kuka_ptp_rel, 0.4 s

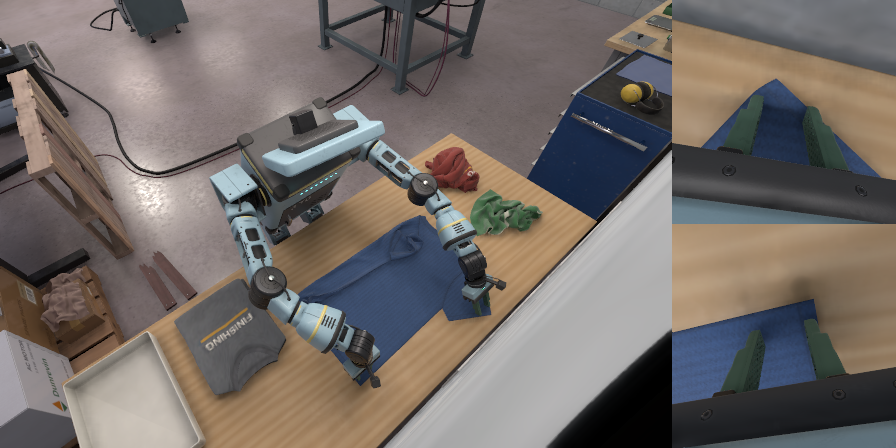R joints 114 22 -112 52 -80 66 -150, 674 -231 27, 10 1 -99, 0 -100 -1, 40. L joints 105 14 -100 31 83 -45 23, 786 247 23, 52 0 -86, 0 -100 0, 40. Torso joints 413. Base. Camera 864 -454 1207, -48 36 -80, 63 78 -3

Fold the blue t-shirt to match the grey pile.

R: PTP_REL {A1 -0.32, A2 -0.28, A3 0.04, A4 -0.61, A5 0.03, A6 -0.10, A7 -0.29}
L: PTP_REL {A1 -0.43, A2 -0.49, A3 0.25, A4 -1.08, A5 0.08, A6 0.48, A7 -0.60}
